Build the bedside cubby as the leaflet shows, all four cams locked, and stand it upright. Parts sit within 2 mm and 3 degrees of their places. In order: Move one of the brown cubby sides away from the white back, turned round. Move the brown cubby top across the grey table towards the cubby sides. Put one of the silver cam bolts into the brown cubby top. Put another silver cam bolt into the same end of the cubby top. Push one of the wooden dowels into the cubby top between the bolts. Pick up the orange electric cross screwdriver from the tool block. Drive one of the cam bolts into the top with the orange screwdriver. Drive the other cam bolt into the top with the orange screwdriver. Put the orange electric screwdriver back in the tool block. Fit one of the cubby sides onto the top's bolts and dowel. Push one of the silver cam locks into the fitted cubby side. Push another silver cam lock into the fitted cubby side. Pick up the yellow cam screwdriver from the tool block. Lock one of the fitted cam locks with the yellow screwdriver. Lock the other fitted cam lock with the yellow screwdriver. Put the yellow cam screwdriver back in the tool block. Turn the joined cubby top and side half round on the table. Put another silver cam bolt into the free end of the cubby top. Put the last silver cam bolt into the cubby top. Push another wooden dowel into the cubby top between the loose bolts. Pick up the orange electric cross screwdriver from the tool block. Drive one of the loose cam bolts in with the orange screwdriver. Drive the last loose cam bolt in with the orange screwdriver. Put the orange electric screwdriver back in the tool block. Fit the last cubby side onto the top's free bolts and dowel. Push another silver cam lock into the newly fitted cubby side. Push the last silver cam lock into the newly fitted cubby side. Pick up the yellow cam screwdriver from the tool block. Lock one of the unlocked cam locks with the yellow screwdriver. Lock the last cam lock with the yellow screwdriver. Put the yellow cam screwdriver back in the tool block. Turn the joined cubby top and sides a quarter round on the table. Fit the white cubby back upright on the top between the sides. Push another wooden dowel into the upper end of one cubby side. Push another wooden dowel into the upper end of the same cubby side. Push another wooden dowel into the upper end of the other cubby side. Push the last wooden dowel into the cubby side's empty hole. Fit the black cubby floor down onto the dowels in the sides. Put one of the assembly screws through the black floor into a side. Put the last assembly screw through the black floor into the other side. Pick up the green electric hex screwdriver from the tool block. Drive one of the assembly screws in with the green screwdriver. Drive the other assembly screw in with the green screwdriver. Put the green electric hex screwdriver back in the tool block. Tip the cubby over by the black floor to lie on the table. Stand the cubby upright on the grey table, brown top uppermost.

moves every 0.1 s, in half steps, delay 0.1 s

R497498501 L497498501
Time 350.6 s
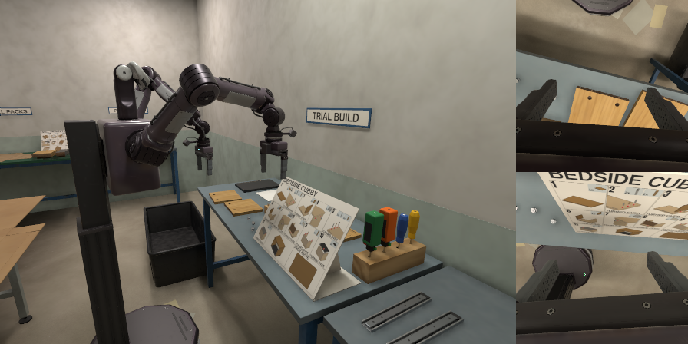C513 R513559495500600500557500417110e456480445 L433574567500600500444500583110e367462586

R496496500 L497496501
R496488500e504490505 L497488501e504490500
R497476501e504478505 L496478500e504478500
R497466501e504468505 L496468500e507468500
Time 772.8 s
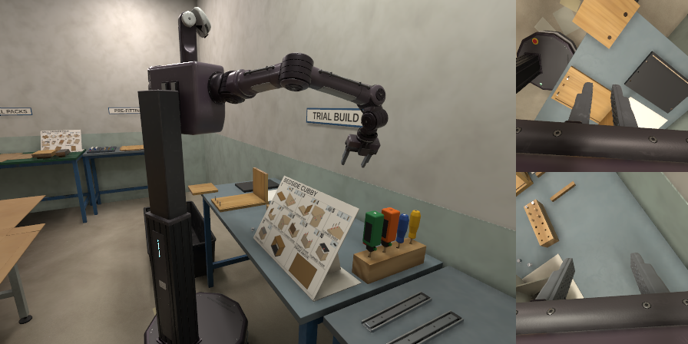C513 R592552512490583555599512499070e527471460 L426533666500600500559500581022e356453646

R416494664511458506500e543532546
R409494657502458505500e552524560
R408486646496458503500
R406484624490460497500
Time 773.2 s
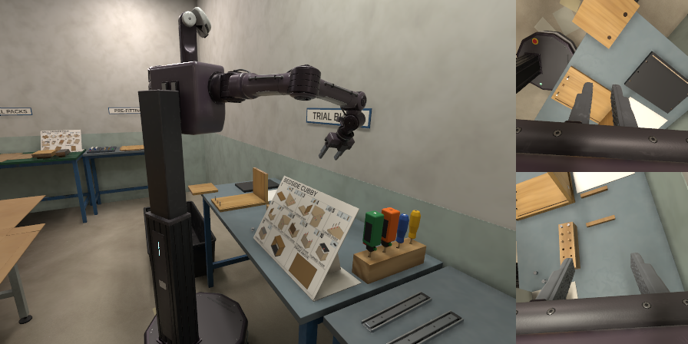C513 R575551548469578554594515532070e535478469 L426533666500600500559500581022e356453646

R413478603489462492500e541490572
R421474583487466486500e535474574 Le506496501
R431470565486468483500e530466571
R440472547485470481500e523460567
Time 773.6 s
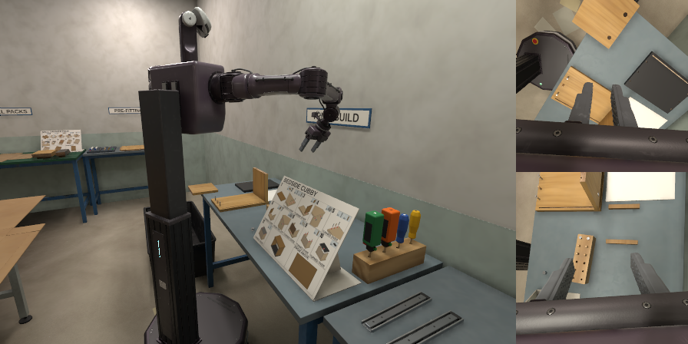C513 R557548572460585536581514556070e544475484 L426533666500600500559500581022e356453646

R450474534485474478500e516454568
R462472525484476475500e511448560
R472474514486480475500e504450552
R481476506488484475500e499452545
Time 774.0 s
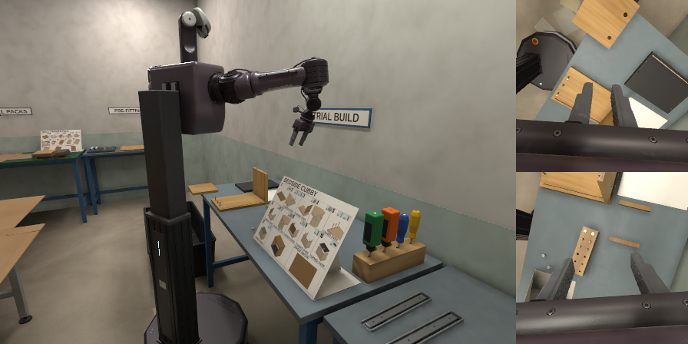C513 R546542581470594518570509571070e548466497 L426533666500600500559500581022e356453646

R487476500488486475500e497454539
R493478496489488478500e494456536
R498482495490490481500e492460532
R500484496492492482500e492466528
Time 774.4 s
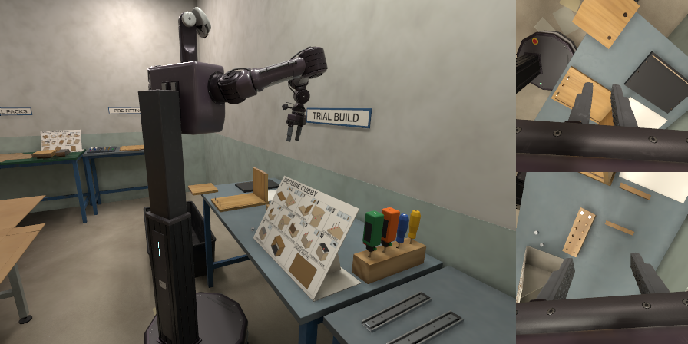C513 R543537582486599506563504578070e547456504 L426533666500600500559500581022e356453646

R500484496494494486500e493472521
R501488494497496489500e492476514
R501492494498498492500
R501494494498498495500
